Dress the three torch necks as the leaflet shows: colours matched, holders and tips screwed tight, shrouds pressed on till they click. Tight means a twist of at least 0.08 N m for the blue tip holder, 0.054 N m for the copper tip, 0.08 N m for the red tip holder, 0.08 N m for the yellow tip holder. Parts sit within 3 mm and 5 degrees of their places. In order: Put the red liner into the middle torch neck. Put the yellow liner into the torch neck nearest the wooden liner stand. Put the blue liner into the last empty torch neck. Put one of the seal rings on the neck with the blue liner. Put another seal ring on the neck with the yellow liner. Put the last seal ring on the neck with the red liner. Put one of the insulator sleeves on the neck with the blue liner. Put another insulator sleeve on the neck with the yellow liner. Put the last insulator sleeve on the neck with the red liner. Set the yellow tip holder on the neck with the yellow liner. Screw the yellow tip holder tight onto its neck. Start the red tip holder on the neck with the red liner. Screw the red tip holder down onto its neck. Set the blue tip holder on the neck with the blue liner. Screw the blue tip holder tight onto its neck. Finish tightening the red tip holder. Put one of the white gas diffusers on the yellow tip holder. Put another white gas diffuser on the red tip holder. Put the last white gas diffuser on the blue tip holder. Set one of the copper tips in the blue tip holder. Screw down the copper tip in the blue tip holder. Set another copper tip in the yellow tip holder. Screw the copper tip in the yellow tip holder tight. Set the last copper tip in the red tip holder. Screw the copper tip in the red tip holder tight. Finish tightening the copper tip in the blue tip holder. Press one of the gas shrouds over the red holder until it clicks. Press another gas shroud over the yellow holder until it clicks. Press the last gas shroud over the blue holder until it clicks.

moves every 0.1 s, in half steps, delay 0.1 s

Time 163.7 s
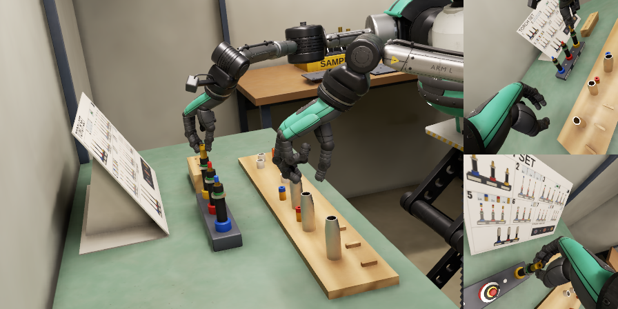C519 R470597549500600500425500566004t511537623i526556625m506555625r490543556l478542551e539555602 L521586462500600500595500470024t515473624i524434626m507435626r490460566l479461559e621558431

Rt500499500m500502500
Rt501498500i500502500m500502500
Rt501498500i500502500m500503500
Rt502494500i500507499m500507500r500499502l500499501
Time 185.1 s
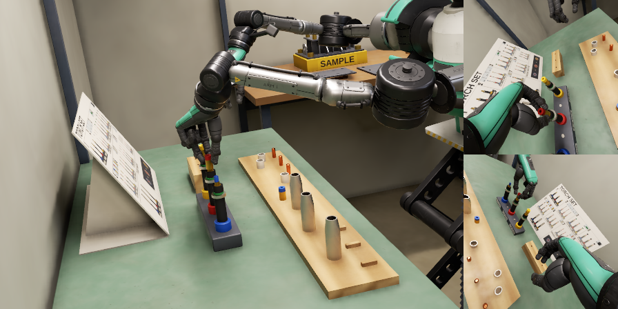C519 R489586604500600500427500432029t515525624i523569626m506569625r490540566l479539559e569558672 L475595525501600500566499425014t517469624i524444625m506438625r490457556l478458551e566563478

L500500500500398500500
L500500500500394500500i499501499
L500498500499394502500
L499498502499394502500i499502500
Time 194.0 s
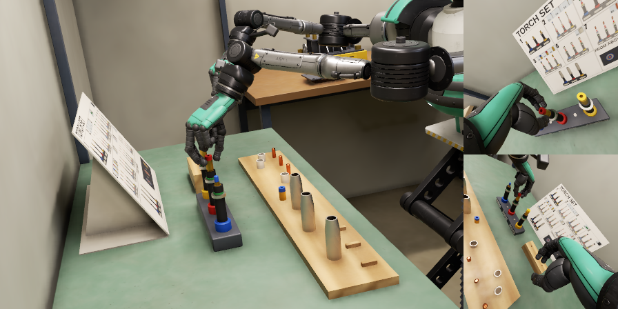C519 R489586604500600500427500432029t515525624i523569626m506569625r490540566l479539559e569558672 L475595525500600501587500550016t515469624i524438625m505437625r490459559l478459553e564552481

L501498503498416499500
L501498503498428499500t500497500i500504500m501505500
L502500501498442499500t500502500i500504500m500505500
L504500501501468498500i500504500m500501500
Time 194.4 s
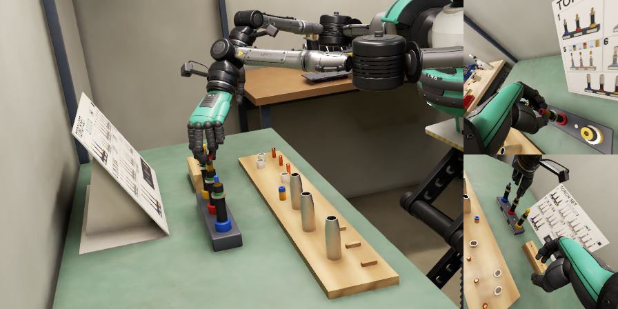C519 R489586604500600500427500432029t515525624i523569626m506569625r490540566l479539559e569558672 L475595526500600500545500589011t515467624i524441625m507441626r490460566l479461560e561552503

L504500501501490498500t500499500i500499500m500501499
Lt501493499i499502499m500503498r500500499l500500499
Lt501487497i499504498m499506497r500500497l501500497
Li499505498m499506497
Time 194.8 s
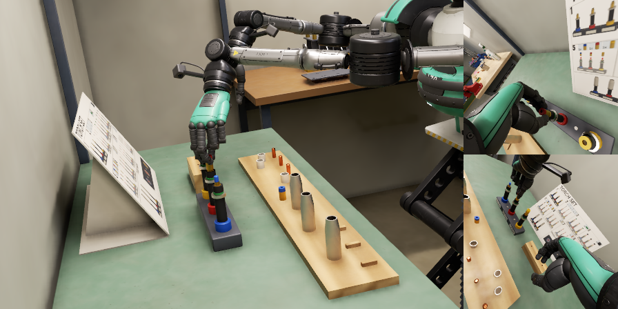C519 R489586603500600500427500432029t515525624i523569626m506569625r490540566l479539559e569558672 L475595525500600500537500593010t515466624i524442625m507442625r490460565l479461559e561552511

L502500501500510500500t500492498m500505498r500500497l501499497
L500500500500534500500r500500497l501500497e498494433
L503500499500556500500m500505498
L503500499501568498500r500500497l500500498
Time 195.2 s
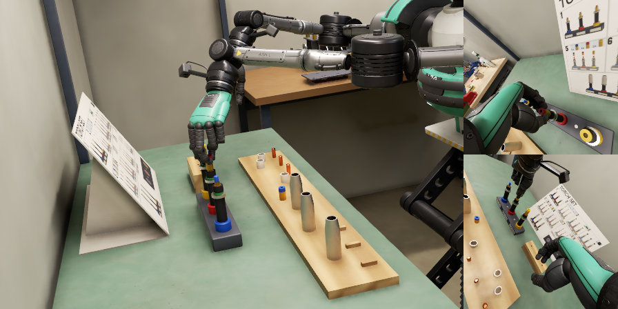C519 R489586604500600500427500432029t515525624i523569626m506569625r490540566l479539559e569558672 L475595526500600500551500586008t515465624i524442625m507442625r490460561l479461555e561552505

L503502499501584498500
L502502501501598498500t499491497i499506498r500499497l500500498e523504393
L503502499501606498500t499490496m500506497l500499498
L503502499503608499500t499489496
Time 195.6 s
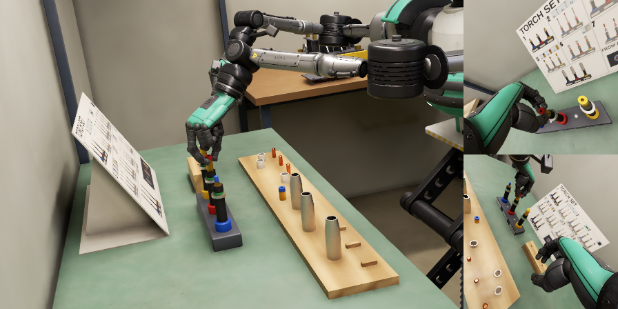C519 R489586604500600500427500432029t515525624i523569626m506569625r490540566l479539559e569558672 L475595525500600499592500539007t516464624i524442625m506443625r490460558l479461553e563552484

L503502499503608499500i498507498r499499499l500499499
L502502501502606501500l500499499e516522463
L502502501502602501500t499491497m500508497r500499499
L500502500503600499500
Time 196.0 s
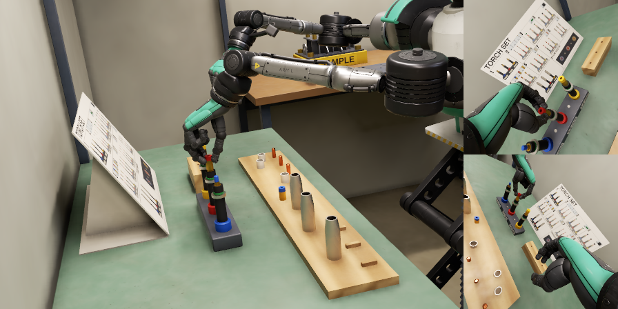C519 R489586603500600500427500432029t515525624i523569626m506569625r490540566l479539559e569558672 L475595525500600499593500464007t516464623i524442625m506442625r490459557l478459552e568556471

L500502500503594499500
L500502500500590500500t499490497r500498499l500499499
L500502500500572500500t500494498i499503499m500504498r500499500
L502502501501544498500t500499500i500501500m499500500r500501500l500500501
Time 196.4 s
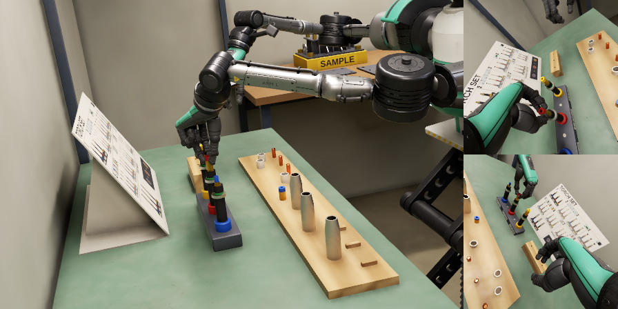C519 R489586604500600500427500432029t515525624i523569626m506569625r490540566l479539559e569558672 L475595525499600499551500414008t515465624i524443625m507443625r490458556l478458551e565559479

Lt500501500i500499500m500498500l500501501
L503500499500500500500i500498500m500497500r500501500
L501500498499478502500t500501500i500497500m501497500
L501500498500444500500t500502500i500497500m500498500
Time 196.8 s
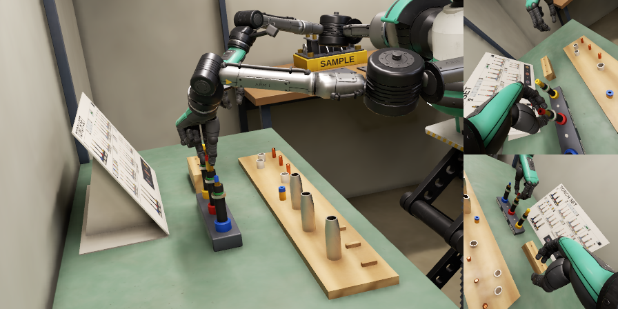C519 R489586604500600500427500432029t515525624i523569626m506569625r490540566l479539559e569558672 L475596525500600500542500409011t515466624i524441625m506440625r490459556l478459552e563558486

L503500499500420500500i500497500e527500423
L504500501500410500500t500501500i500499500m500499500
L503498503502406501500t500499500
L500498504502400501500
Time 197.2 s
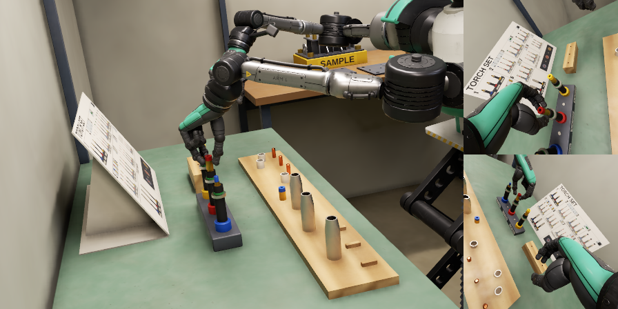C519 R489586603500600500427500432029t515525624i523569626m506569625r490540566l479539559e569558672 L475596525500600499584499447016t515468624i524438625m507438625r490459556l478459552e567558473

L499498502499396502500
L499498502499392502500e482468542
L499498502500392500500
L499498502500392500500
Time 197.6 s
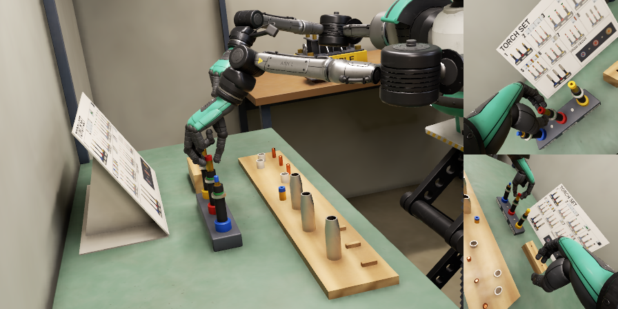C519 R489586604500600500427500432029t515525624i523569626m506569625r490540566l479539559e569558672 L475596525500600500598500519014t515467624i524438625m507438625r490459556l478459552e567553474

L499498502498392499500i500501500m500502500r500501508l501502506
L499498502498406499500t500496500i500504500m500505500r500501510l501502508
L501498503498422499500i500504500
L500498500498432499500t500501500i500505500m500505500
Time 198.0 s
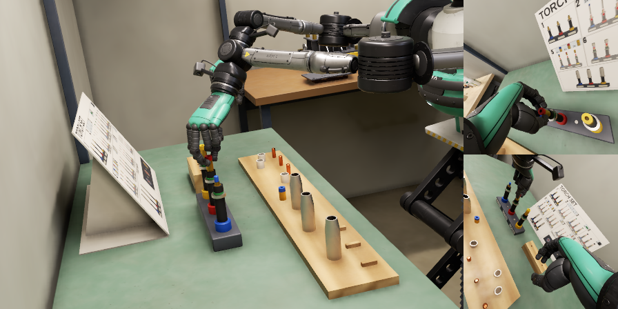C519 R489586604500600500427500432029t515525624i523569626m506569625r490540566l479539559e569558672 L475596526500600500563500578011t515466624i524440625m507440625r491460564l479461558e561551494

L502498501498448499500t500499500i500501500m499501500
L504500501499474497500t501493498i499502499m499503498r500500499l500500499
L504500501501492498500t502486496i499503498m499505497r500500497l500500497
Lt502485495i499506497m500507496l501500497
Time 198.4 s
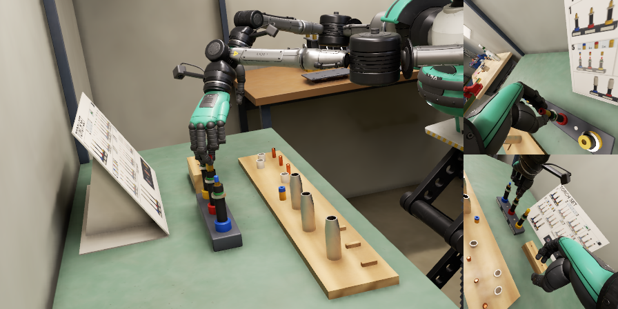C519 R489586604500600500427500432029t515525624i523569626m506569625r490540566l479539559e569558672 L475596526501600500537500593009t515466624i524442625m506442625r490460566l479461559e561552512

Lr500500497
L500500500500514500500i499507498r500500497l501499498
L500500500500540500500l501499498e495490423
L501500498500558500500i498507498r500500497l500500498
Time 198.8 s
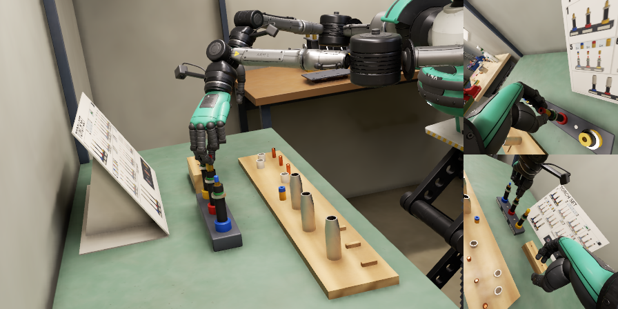C519 R489586604500600500427500432029t515525624i523569626m506569625r490540566l479539559e569558672 L475596526501600500543500590007t515464624i524442625m506442625r491460562l479460556e561552510

L501500498500570500500r500500497l500500498
L501500498503586499500
L503500499503600499500m500505498r499499497l500499498
L503500499503606499500e528508404
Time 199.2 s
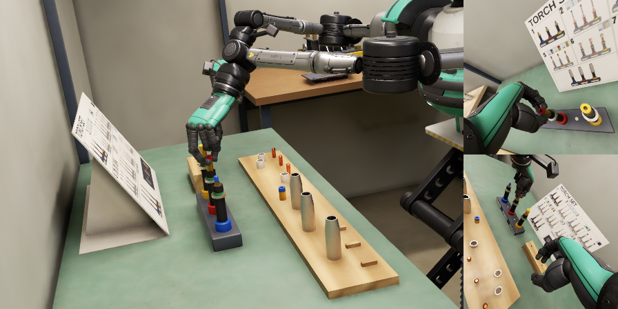C519 R489586604500600500427500432029t515525624i523569626m506569625r490540566l479539559e569558672 L475596525500600500584500554007t515464624i524442625m506443625r491460559l479460553e562551488

L502500501503608499500
L502500501503608499500t501488496r500499499l500499499
L502500501502608501500
L502500501502604501500
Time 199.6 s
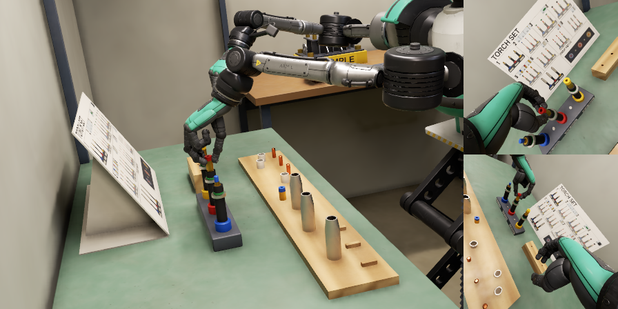C519 R489586603500600500427500432029t515525624i523569626m506569625r490540566l479539559e569558672 L475596525501600499598499481007t515464624i524441625m506442625r490459557l478459552e567554473

L500500500502600501500m499506498r500499499
L500500500502592501500
L500500500502586501500
L500500500502570501500t500493498i499504499m500503499
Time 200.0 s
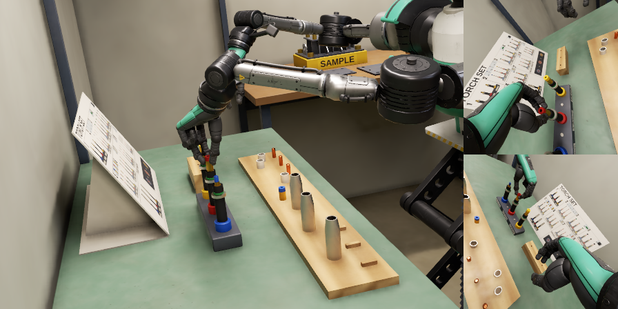C519 R489586604500600500427500432029t515525624i523569626m506569625r490540566l479539559e569558672 L475596525500600500563500422007t515464624i524441625m506443625r490458556l478459551e566559476

L502500501502542501500t500499500i500501500m501500500
L502500501500516500500t500501500i500499500m501499500
L502500501498500499500t500501500i500498500m500498500
L500498500498478499500t500502500i500497500m500498500
